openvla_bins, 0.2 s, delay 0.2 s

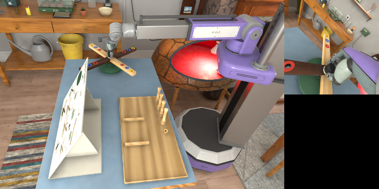R -203 -258 1197, -9 74 67, -32 -65 69, 22, tips 10 28 122, 25 64 123, 6 66 123, -8 29 64, -17 31 56. Camera 730, 8 -74 -67

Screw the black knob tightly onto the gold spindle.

127 128 128 130 109 112 20 129 128 128 128 128 128 128 128 128 128 128 128 128 128 128
